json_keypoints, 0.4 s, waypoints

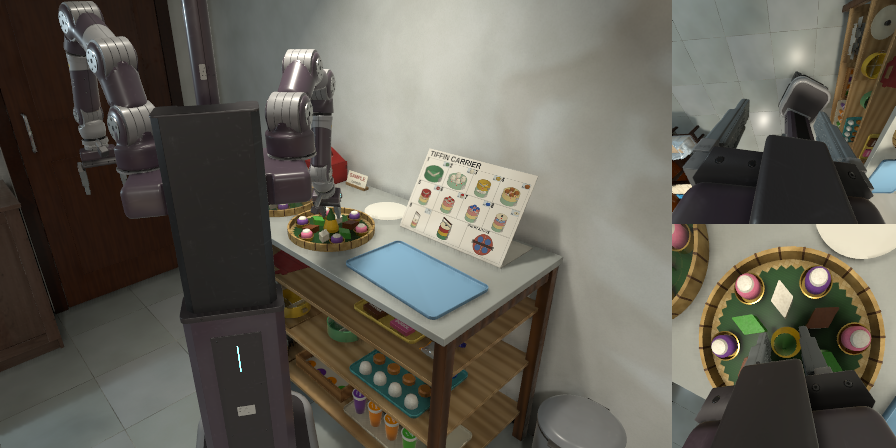R 387 -342 70, 45 -21 -87, -41 -91 1, 43. L 314 364 269, 0 0 -100, 27 -96 0, 94. Base. Camera -1199 -86 790, 89 -15 -43, -18 -98 -3
{"right": {"points": [333.2, -316.4, 174.3, 400.2, -313.0, 70.0, 374.5, -370.1, 70.4]}, "left": {"points": [314.3, 364.8, 389.1, 329.0, 309.5, 269.2, 298.5, 419.3, 269.0]}, "base": [0.0, 0.0, 0.000]}

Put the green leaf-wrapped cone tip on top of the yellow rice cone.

{"right": {"points": [321.9, -310.4, 195.7, 389.0, -307.0, 91.5, 363.3, -364.1, 91.8]}, "left": {"points": [314.3, 364.7, 389.0, 329.1, 309.5, 269.1, 298.6, 419.3, 268.9]}}
